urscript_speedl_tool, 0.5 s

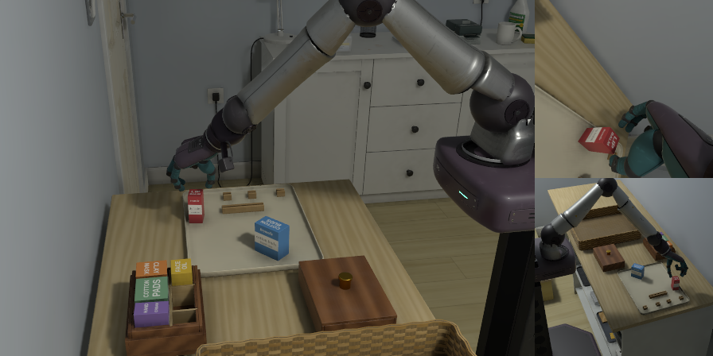R -162 627 1230, 1 91 42, -100 1 1, 46, tips 15 16 125, 24 77 125, 6 77 125, -10 40 66, -21 39 59. Base. Camera 725, 0 45 90, 100 0 0

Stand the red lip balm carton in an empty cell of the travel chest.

speedl(in_tool([0.021, 0.000, 0.048, 0.00, 0.00, 0.00]), a=5)
rq_move(188)
set_thumb([0.000, 0.016, 0.000])
set_index([0.000, -0.016, 0.000])
set_middle([0.000, -0.016, 0.000])
set_ring([0.000, 0.000, 0.000])
set_little([0.000, 0.000, 0.000])
set_base([0.000, 0.000, 0.000])
